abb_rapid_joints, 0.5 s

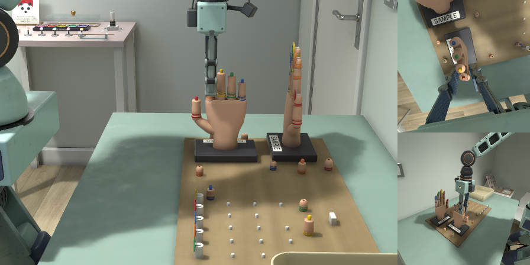R joints -35 27 9 102 -5 51 41, 395 325 178, 0 0 -100, 7 -100 0, 30. Torso joints 354. Base. Camera 456 -952 546, -6 93 -35, 100 7 0
MoveAbsJ [-34.8,27.5,8.7,102.0,-4.9,50.8,41.4], vmax, fine, tool0;
g_MoveTo 30.1;
Set_torso [353.8];
Set_base [0.0,0.0,0.0];

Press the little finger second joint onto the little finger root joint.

MoveAbsJ [-34.1,23.1,9.1,99.2,-4.0,57.9,40.4], vmax, fine, tool0;
Set_base [0.0,-0.1,0.0];
